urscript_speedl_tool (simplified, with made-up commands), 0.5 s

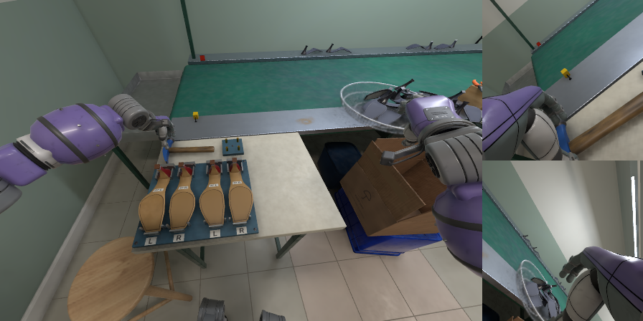R 421 257 330, 52 71 47, 7 -58 81, 68, tips 15 5 124, 23 88 125, 6 88 125, -10 41 66. L -286 436 472, -2 100 0, 4 0 -100, 56, tips 15 -11 124, 24 -82 125, 6 -83 125, -10 -40 66. Base. Head 10 50. Camera 510, 0 77 64, 100 0 0

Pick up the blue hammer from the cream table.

right: speedl(in_tool([0.000, 0.000, 0.000, 0.00, 0.00, 0.00]), a=5)
right: rq_move(74)
right: set_thumb([0.000, 0.000, 0.000])
right: set_index([0.000, 0.000, 0.000])
right: set_middle([0.000, 0.000, 0.000])
right: set_ring([0.000, 0.000, 0.000])
left: speedl(in_tool([0.000, 0.000, 0.021, 0.00, 0.00, -0.02]), a=5)
left: rq_move(106)
left: set_thumb([0.000, 0.000, 0.000])
left: set_index([0.000, 0.000, 0.000])
left: set_middle([0.000, 0.000, 0.000])
left: set_ring([0.000, 0.000, 0.000])
set_base([0.000, 0.000, 0.000])
set_head([0.00, 0.00])
